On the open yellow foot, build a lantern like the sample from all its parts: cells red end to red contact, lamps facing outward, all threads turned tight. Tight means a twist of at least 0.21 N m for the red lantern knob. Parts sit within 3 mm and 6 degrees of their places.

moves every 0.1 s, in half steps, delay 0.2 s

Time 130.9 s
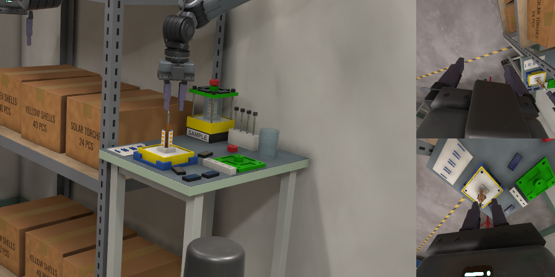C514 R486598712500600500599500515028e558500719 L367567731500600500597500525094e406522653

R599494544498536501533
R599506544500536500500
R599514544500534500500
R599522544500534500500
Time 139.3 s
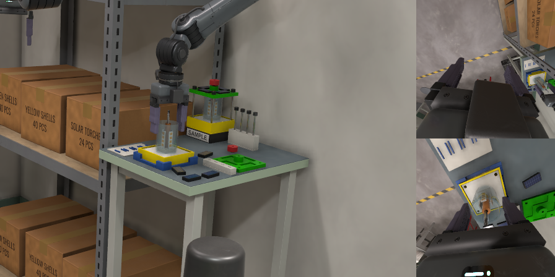C514 R481616710500600500582500557072e547504721 L367567731500600500597500525094e406522653

R500450500500506500500
R504434498500534500500
R505432491499562498464
R507444483499582498500
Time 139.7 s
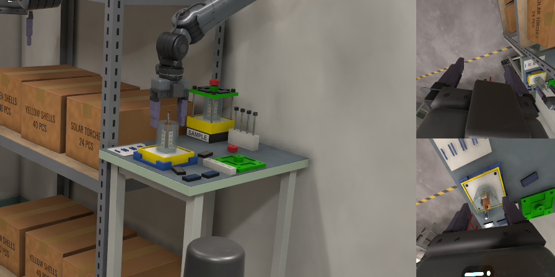C514 R481610710500600500583500555072e549503722 L367567731500600500597500525094e406522653

R508460480500592500500
R511478477500594500500
R510490475500594500500
R510500475500594500500
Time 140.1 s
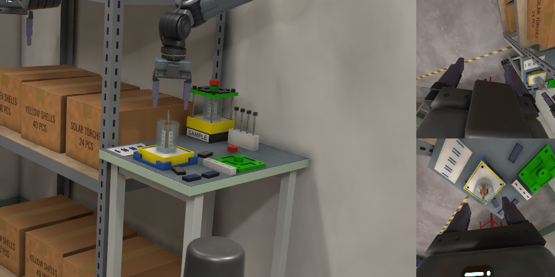C514 R483598707500600500600500500064e557504713 L367567731500600500597500525094e406522653

R513508476500594500500
R512514474500594500500
R511518472500592500500
R512526474500592500500e516500455
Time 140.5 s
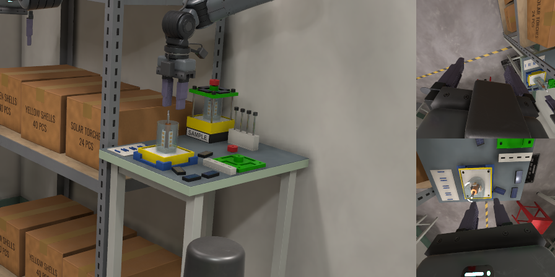C514 R485597702500600500575500434036e562506701 L367567731500600500597500525094e406522653

R513530476500592500500e513500458
R510536475500594500500
R509542473502594499500
R510548475503592501500
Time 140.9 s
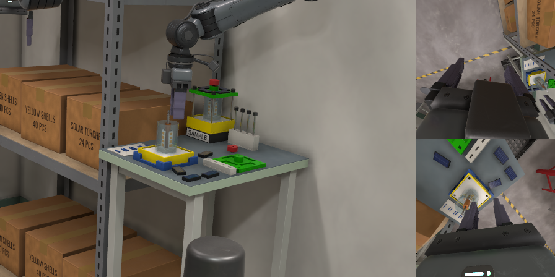C514 R488603696500600499512499401036e565506690 L367567731500600500597500525094e406522653

R510556480501592502500
R509568482500592500500
R507576481500588500500
R505570487502568499500
